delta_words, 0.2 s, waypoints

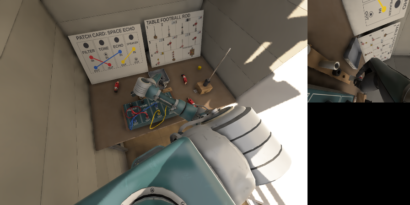R 57 593 419, 67 74 5, -7 0 100, 0, tips 16 38 124, 16 59 125, 7 45 63, -10 43 57, -22 42 52. Head -30 63. Camera 1398, 0 89 45, 100 0 0

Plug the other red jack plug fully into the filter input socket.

R left 2 down 6 near 4 cw 3 tipright 4t500510497i502490497m500501499r500501499l500500500
